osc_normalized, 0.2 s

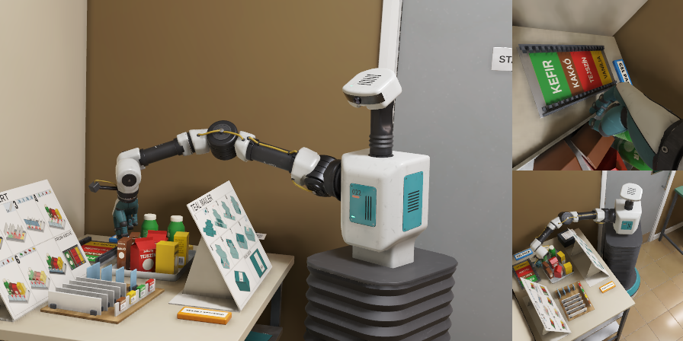R 377 -688 928, 0 24 -97, -38 -90 -23, 8, tips 15 32 125, 24 53 126, 7 57 126, -10 41 66, -21 39 60. Base. Camera 1614 1077 1470, -71 -69 -14, -70 71 5

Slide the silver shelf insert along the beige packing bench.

[0.000, 0.000, 0.000, 0.000, 0.000, 0.000, 1.00, 0.002, 0.025, 0.000, 0.000, -0.006, 0.001, 0.000, -0.026, 0.000, 0.000, 0.000, 0.000, 0.000, 0.000, 0.000, 0.000, 0.000, 0.000]
